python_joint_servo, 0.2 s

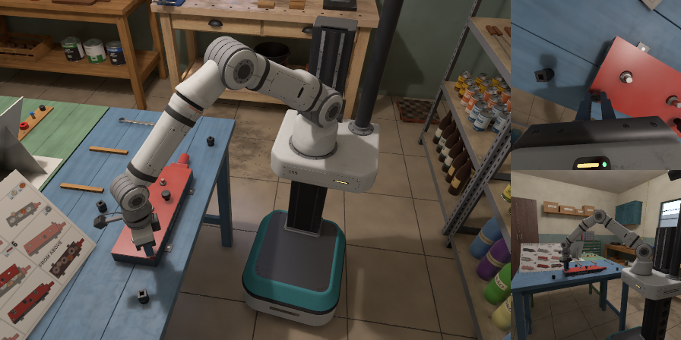R joints 35 49 84 0 47 -164, 566 -360 66, 0 0 -100, -79 -62 0, 16. Torso joints 551. Base. Camera 1042 67 898, -70 -19 -68, -27 96 1
arm.servo_j([0.619, 0.856, 1.471, -0.002, 0.819, -2.854])
arm.gripper.move(0.016)
torso.move(0.551)
base.move(0.000, 0.000, 0.000)

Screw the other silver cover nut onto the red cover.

arm.servo_j([0.619, 0.861, 1.474, -0.001, 0.808, -2.855])
arm.gripper.move(0.007)
